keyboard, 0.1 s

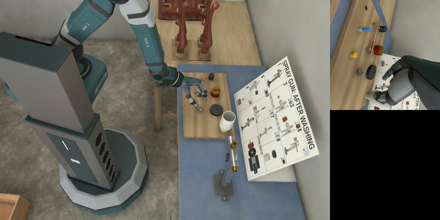R 171 927 658, 48 67 -57, 76 2 65, 21, tips 15 22 124, 15 72 125, 6 44 75. Base. Camera 1831, 2 83 55, 100 -2 0

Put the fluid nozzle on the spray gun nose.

> f13 w5 i4 e3 j2
